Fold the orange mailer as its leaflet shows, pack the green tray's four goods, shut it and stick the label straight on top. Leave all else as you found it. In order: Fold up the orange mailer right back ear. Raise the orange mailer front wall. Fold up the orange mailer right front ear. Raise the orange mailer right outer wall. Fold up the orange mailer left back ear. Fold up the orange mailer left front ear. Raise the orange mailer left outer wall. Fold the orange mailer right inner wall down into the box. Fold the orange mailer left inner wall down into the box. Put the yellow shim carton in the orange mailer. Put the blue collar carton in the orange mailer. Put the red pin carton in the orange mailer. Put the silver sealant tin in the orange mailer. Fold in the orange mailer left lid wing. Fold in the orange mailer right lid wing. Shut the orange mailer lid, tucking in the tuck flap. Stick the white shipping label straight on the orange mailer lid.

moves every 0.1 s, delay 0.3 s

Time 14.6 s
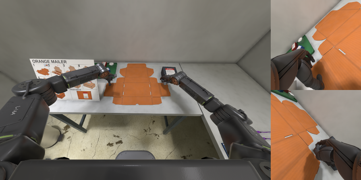C552 R558639378498600508483492598000t527566579i524593602m505534554r492531549l482532546e595589283 L449635377501599486504486401026t513488591i513435591m505463562r492466555l482467550e406566298 E500552

hold
hold
Lm500500499
hold
hold
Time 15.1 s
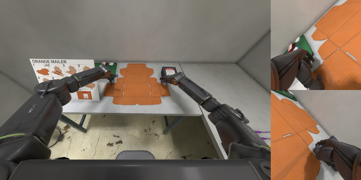C552 R558641379499600509483491598000t527566579i524593602m505534554r492531549l482532546e593590284 L448641384500599488504488401029t513489591i513432591m505463563r492466556l482467551e416571302 E500552

L500502499
L499507499
R500499499 L500511499
L500513499
L500514499
L500514498
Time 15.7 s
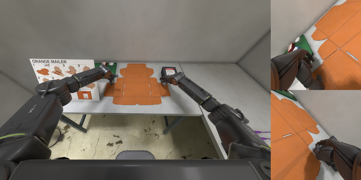C552 R558641379499600509483491598000t527566579i524593602m505534554r492531549l482532546e593590284 L448642385500599488504488401029t513489591i513432591m505463562r492466556l482467551e417572302 E500552

L500511498
hold
hold
Li500499502
hold
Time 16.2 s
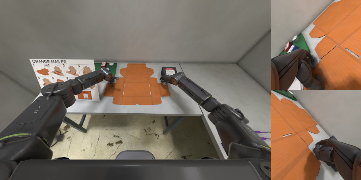C552 R558641379499600509483491598000t527566579i524593602m505534554r492531549l482532546e593590284 L448648385500599488504488401029t513489591i513433590m505463562r492466556l482467551e420575302 E500552

hold
R500504499 Li500498503
R500508499 Li499498504
R500511499 Li499497504
R500512499
R500513500
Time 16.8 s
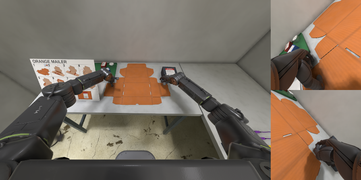C552 R558641380499600509483491598000t527566579i524593602m505534554r492531549l482532546e593590285 L448648385500599489504489401029t513489591i513433590m505463562r492466556l482467551e420575302 E500552

R500513500 Li499496503
hold
hold
R499501499 Li499495503
hold
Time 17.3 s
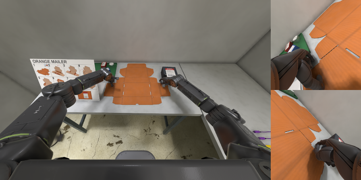C552 R558647380499600509483491598000t527566579i524593602m505534554r492531549l482532546e590592285 L448648386500599489504489401029t513489591i513433591m505463562r492466556l482467551e420575302 E500552

hold
Ri501499500 Li499495503
hold
R500501500i501500499 Li499494503
R500501501i501499500
R499501501
hold
Ri500498501
Li499493503
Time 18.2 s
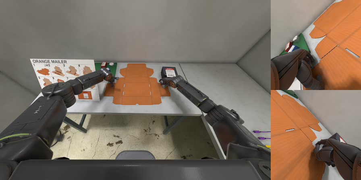C552 R558647380499600509483491598000t527566579i525593601m505534554r492531549l482532546e590592285 L448647386500599489504489401029t513489591i513433591m505463562r492466556l482467551e420575303 E500552

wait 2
R501501489499498500500 L501503485498501500500
R503501478499496500500 L502502472
R505501469500495500500 L504502461498503500500i499495503
R507500465500494499500 L504503456498504500500i500501503e469496486
R509500465499494500500i500495502 L506504455498506500500i501504502
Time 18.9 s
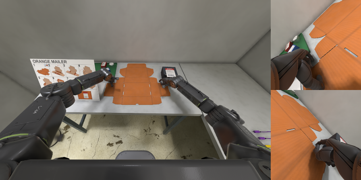C552 R558647377498600509481491598000t527566579i524595601m505534554r492531549l482532546e592592282 L449647382500599490503490401033t513489591i512425592m505463562r492466556l482467551e416574301 E500552

R510500466499493500500 L507504456497508500500i501507501
R511500467499493500500i499495502 L509505457497510500500i501509501
R512500467499493500500i499494502 L509504458497512500500i501509500
R513500468499493500500 L510504460498513500500i501508500
R514500468499493500500e522484480 L510503463498514500500i501507500
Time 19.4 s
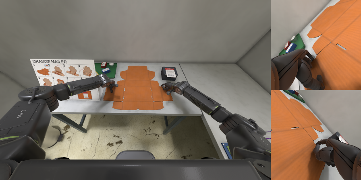C552 R561647365498600509474491596000t527566579i525594601m505534554r492531549l482532546e601592274 L451647368499599490496490401033t513489591i512425593m505463562r492466556l482467551e405573296 E500552

R515501468499493500500e522482481 L510503467498514500500
R516501468499493500500i500495502 L510502470498514500500
R516501469499493500500 L510502472499515500500i500501500
R517500469499493500500 L510502474499515500500i500499500e494496496
R518500470499494500500 L510502476499514500500i500498500
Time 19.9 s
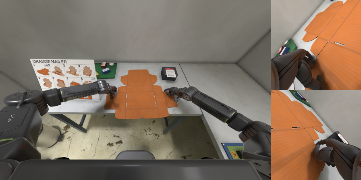C552 R568647351497600509463491593000t527566579i524593602m505534554r492531549l482532546e613585263 L456647352497599489476489404028t513489591i513435592m505463562r492466556l482467551e397573289 E500552

R519501470499494500500i499494502 L510501477499514500500i500497501
R520501471500494500500 L510501478499514500500
R520501473500494499500 L509501480499514500500i500498501
R515501480 L507501486499510500500i500498501
Li500498501
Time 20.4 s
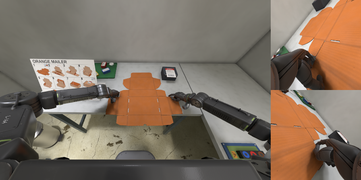C552 R574647340496600508456491589000t527566579i524592602m505534554r492531549l482532546e619578256 L460647343495599490459488410028t513489591i513434591m505463562r492466556l482467551e395572288 E500552

R503501495499499500500 Li500498501
L500502497
hold
hold
hold
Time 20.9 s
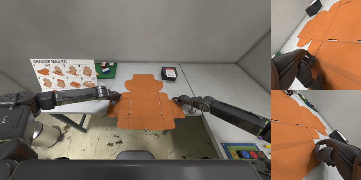C552 R579647334496600509452490587000t527566579i524592602m505534554r492531549l482532546e622572252 L462647340494599490449488415029t513489591i513432591m505463562r492466556l482467551e394571287 E500552

R500483505499498499500 L504483499500500500500
R500466513499496499500 L509467499502499500500
R500458527500492500500i500498501 L522461494505497498500
R501461538500487500500i501503499 L535467485508495496500i500501499e505500505
R500465546501484501500i501504498 L545476478510494494500e512510507
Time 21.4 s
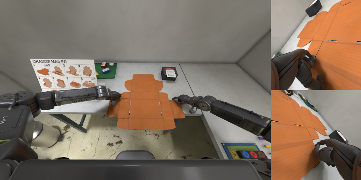C552 R579645335496600508451491587000t527566579i524589603m505534554r492531549l482532546e622571252 L462645339494599490449488415030t513489591i513431592m505463562r492466556l482467551e394571287 E500552

R500467550501482501500i500504498 L547482477511494493500e516516508
R500469551501481501500i500502499 L535488483508496495500
R500470548501482501500 L519494490505498497500
R499478533501487500500
R498488517501493500500
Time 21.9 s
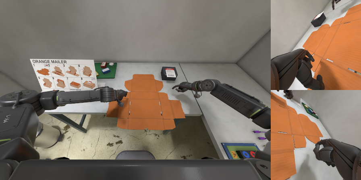C552 R579628355494600506433491574000t527566579i524592602m505534554r492531549l482532546e617574265 L479633333501600503456503410029t513489591i513432591m505463562r492466556l482467551e397573290 E500552

hold
hold
hold
hold
hold
